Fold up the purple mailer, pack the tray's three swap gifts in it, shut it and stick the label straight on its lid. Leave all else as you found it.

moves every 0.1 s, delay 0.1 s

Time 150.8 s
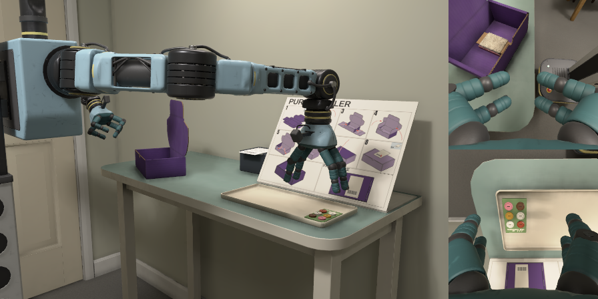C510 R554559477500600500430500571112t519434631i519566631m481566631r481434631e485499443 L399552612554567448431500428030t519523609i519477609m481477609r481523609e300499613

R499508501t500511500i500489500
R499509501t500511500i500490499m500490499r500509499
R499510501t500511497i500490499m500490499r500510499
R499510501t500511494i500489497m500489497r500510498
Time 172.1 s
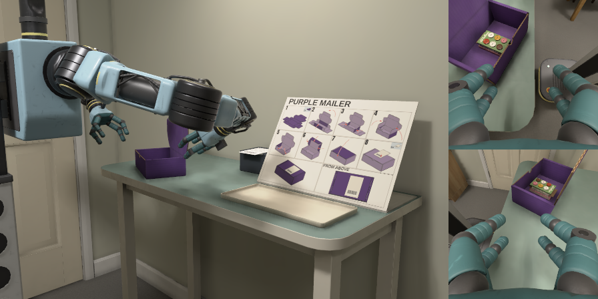C510 R478553552433550555561494579046t519469631i519531631m481531631r481469631e486515451 L399552612554567448431500428080t519548631i519452631m481452631r481547631e300500613

R525504508502509509500
hold
hold
hold
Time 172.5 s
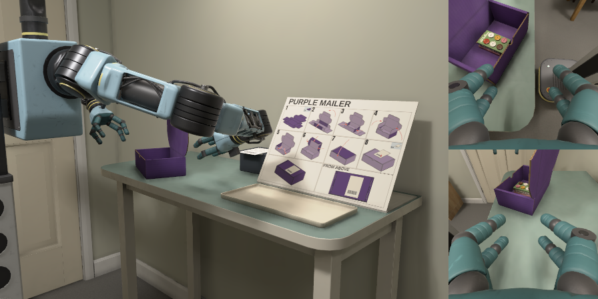C510 R488555555434541563569500572046t519469631i519531631m481531631r481469631e487517454 L399552612554567448431500428080t519548631i519452631m481452631r481547631e300500613

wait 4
R499500500
hold
hold
hold
R499499499 B500501499
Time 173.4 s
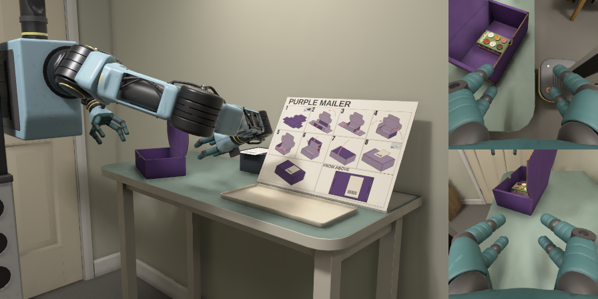C510 R488555555434541564570500572046t519469631i519531631m481531631r481469631e487517455 L399552612554567448431500428080t519548631i519452631m481452631r481547631e300500613

B500506494
B499517483
B499530471
B499542460
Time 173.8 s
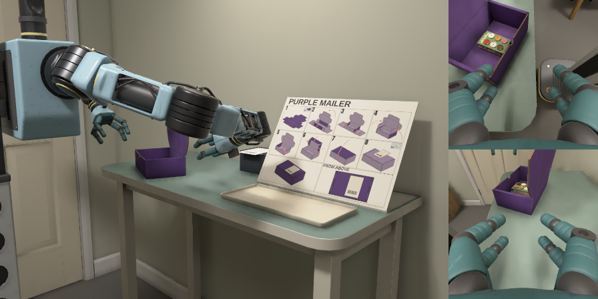C510 R486555554437540567573500568046t519469631i519531631m481531631r481469631e480517454 L400552615551567446428500431080t519548631i519452631m481452631r481547631e300500621

B500551451
B500558443
B500562439
B500564437
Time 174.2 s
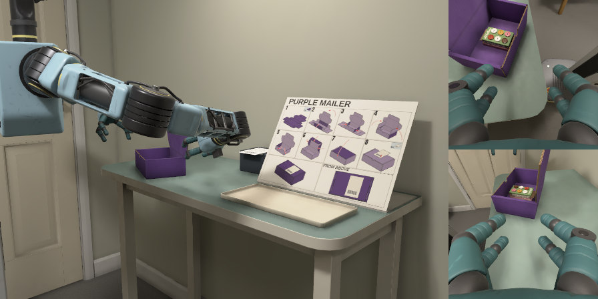C510 R478555554447541574581500558046t519469631i519531631m481531631r481469631e462517455 L401552625543567440419500441080t519548631i519452631m481452631r481547631e303500640

B500563438
B500560442
B500553448
B500544456
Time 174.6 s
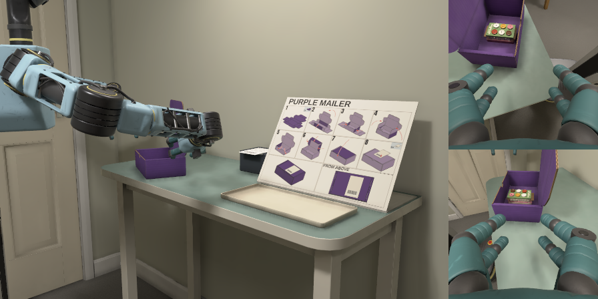C510 R467554554461541583590500543046t519469631i519531631m481531631r481469631e435517459 L404552638532567433410500456080t519548631i519452631m481452631r481547631e311500670

B499534467
B499522479
B499510491
hold
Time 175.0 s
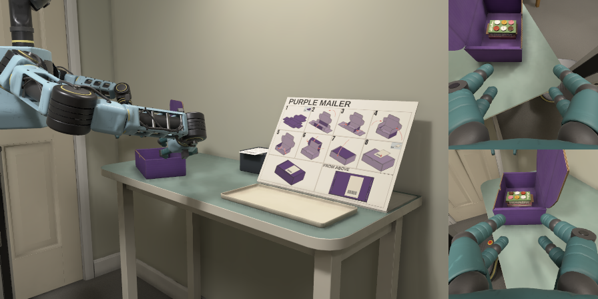C510 R463554555468541586594500535046t519469631i519531631m481531631r481469631e420517464 L407552644526567430407500464080t519548631i519452631m481452631r481547631e318500687

hold
hold
hold
hold
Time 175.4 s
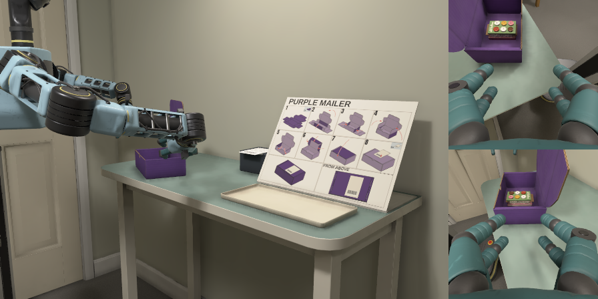C510 R463555555468540586594500535046t519469631i519531631m481531631r481469631e419517464 L407552644526567431407500464080t519548631i519452631m481452631r481547631e318500687

hold
hold
hold
R505500503 L507503495499500499500
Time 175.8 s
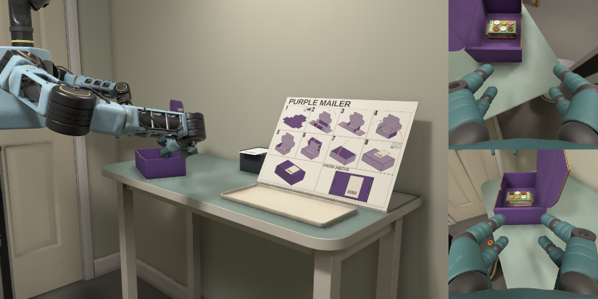C510 R463555555468541586594500535046t519469631i519531631m481531631r481469631e419517464 L407552644526567430407500464080t519548631i519452631m481452631r481547631e318500687

R510499507 L516507491497500499500
R515499510 L527511486495500498500
R518500511 L534514483494499498500
R520500511500499500500 L538515481494499497500
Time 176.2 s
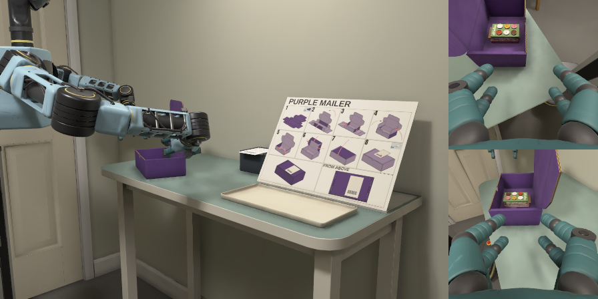C510 R467555557468540586594500535046t519469631i519531631m481531631r481469631e422519468 L414555640527563428406499465080t519548631i519452631m481452631r481548631e326499689

R520499512 L538516480494499497500
R521499513 L534517479495499497500
R521499514 L529519479
R521498514 L523519480498499498500
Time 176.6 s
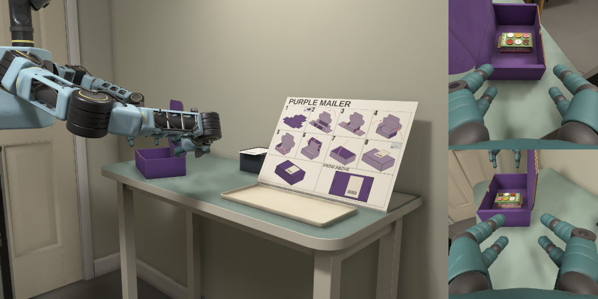C510 R474554561466540585593501536046t519469631i519531631m481531631r481469631e427520476 L425560634529558424407499464080t519548631i519452631m481452631r481548631e340499689

R521498514 L517519483
R520497514 L510518488
R520497514 L505516494
R519497514 L501513497
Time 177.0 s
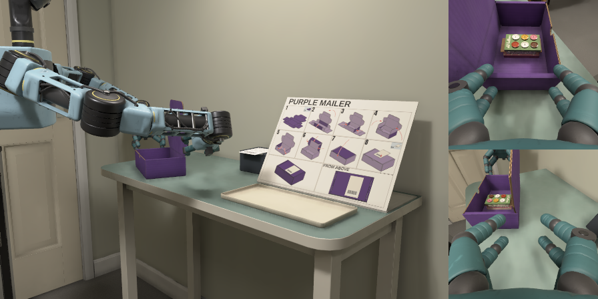C510 R480554565466540585593501537046t519469631i519531631m481531631r481469631e430520483 L430566630529557423407500464080t519548631i519452631m481452631r481548631e346501689

R518497515 L499510499
R509498518 L499507499
R500499522
R494500521
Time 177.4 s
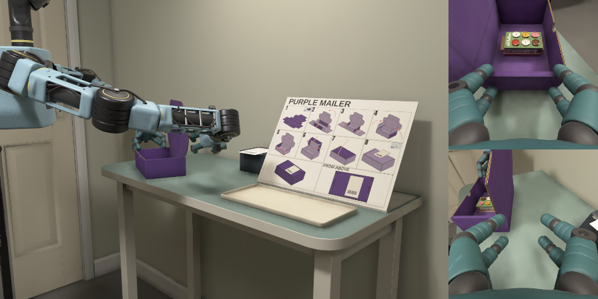C510 R485553571467540585593500536046t519469631i519531631m481531631r481469631e434519494 L430568629530557423407501464080t519548631i519452631m481452631r481548631e348502688

R491500516e500499499
R488500507
R485499500
R480499495 Lt498499500
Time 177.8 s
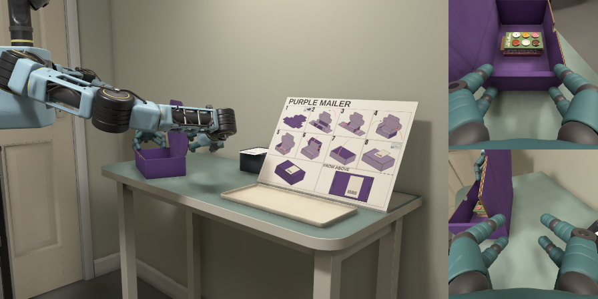C510 R482553575467541585593500536046t519469631i519531631m481531631r481469631e434519493 L430568629530556423407501464080t519548631i519452631m481452631r481548631e348502688

R477499495
R473500498
R472500502t500499501
R472500507500499500500
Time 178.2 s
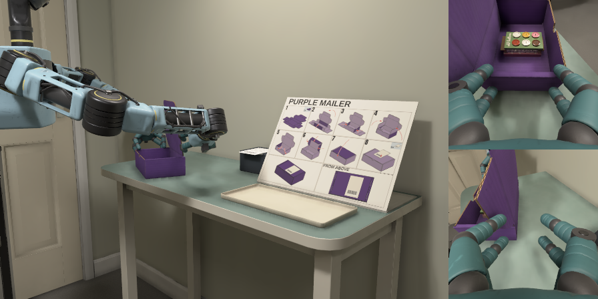C510 R475553574467541585593500536045t518470631i519531631m481531631r481469631e431520485 L430568629530556423407501464080t519548631i519452631m481452631r481548631e348502688

R473499511
R476499517t500497501
R479500521
R483500524t500496500
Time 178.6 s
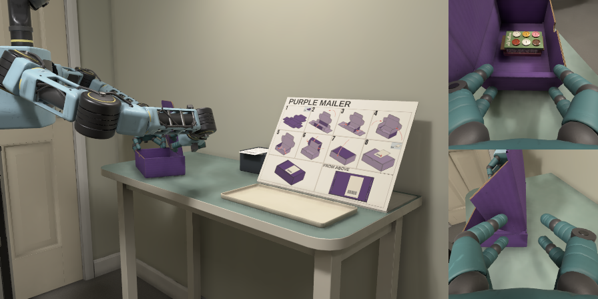C510 R466553578467541585593500536044t518471631i519531631m481531631r481469631e428521480 L430568630530556423407500464080t519548631i519452631m481452631r481548631e348502688

R487500525t500496500e504500508
R492500526
R496499525
R500499524 Lt498499501
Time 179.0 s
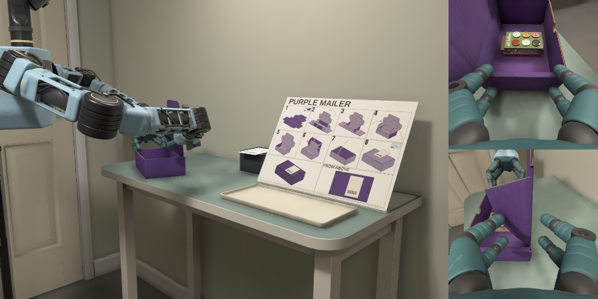C510 R463553585466540585593500537048t518467631i519531631m481531631r481469631e429522482 L430568629530556423407500464080t519548631i519452631m481452631r481548631e348502688

R502500521
R502500515
Rt501501500 Li500501501
hold
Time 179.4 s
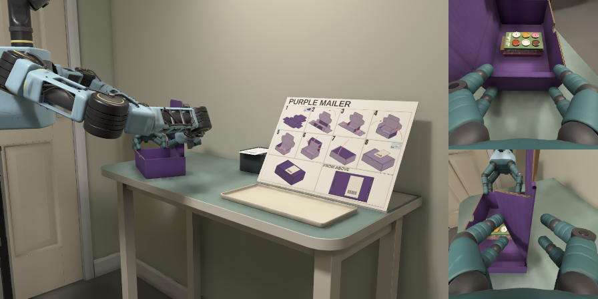C510 R464553591466540585593500537048t518467631i519531631m481531631r481469631e431522488 L430568629530556423407500464080t519548631i519452631m481452631r481548631e348502688

Rt501500500i500494500m500494500r500506500
Rt499500500i500488500m500488500r500512500
Rt499500500i500488500m500488500r500512500
Ri500488500m500488500r500512500
